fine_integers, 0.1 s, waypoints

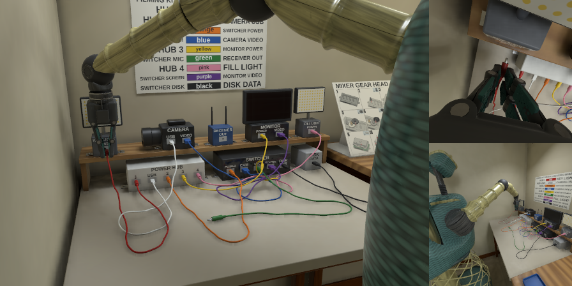R 965 66 151, 5 -3 -100, -39 -92 0, 11. Base. Camera 21 451 431, 73 -63 -26, -65 -76 -1
96497,6561,15091,30605,-6295,898,1056,0,0,0

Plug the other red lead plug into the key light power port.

98546,6236,14869,30603,-6300,881,17,20,5,-1
